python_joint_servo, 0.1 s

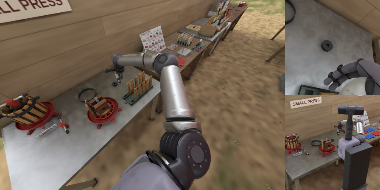R joints 114 38 44 69 -71 -55 47, 607 -245 214, -27 20 -94, 88 -36 -33, 19, tips 13 24 104, 20 55 105, 5 55 105, -8 34 55. Torso joints 846. Base. Head -40 52. Camera 109 -50 711, 47 -39 -79, -64 -77 0
arm.servo_j([1.997, 0.672, 0.768, 1.211, -1.234, -0.955, 0.824])
arm.gripper.move(0.019)
arm.move_thumb(0.013, 0.024, 0.104)
arm.move_index(0.020, 0.055, 0.105)
arm.move_middle(0.005, 0.055, 0.105)
arm.move_ring(-0.008, 0.034, 0.055)
torso.move(0.846)
base.move(0.000, 0.000, 0.000)
head.move(-0.697, 0.909)

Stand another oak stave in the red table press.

arm.servo_j([1.988, 0.836, 0.819, 1.282, -1.304, -0.786, 0.475])
arm.move_thumb(0.012, 0.024, 0.104)
arm.move_index(0.020, 0.054, 0.105)
arm.move_middle(0.005, 0.054, 0.105)
